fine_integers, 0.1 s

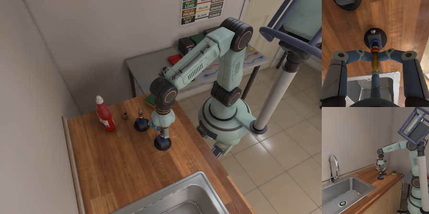R 390 -4 105, 0 -1 -100, -60 80 -1, 9, tips 0 -13 132, 12 6 132, -10 6 132. Base. Camera 693 372 834, -40 -51 -76, -79 62 0
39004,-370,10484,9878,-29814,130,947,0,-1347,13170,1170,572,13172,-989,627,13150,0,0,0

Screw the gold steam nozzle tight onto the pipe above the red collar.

39077,-434,10384,2743,-31269,123,0,0,-610,12727,16,-159,12285,71,3,12370,-14,-11,-1
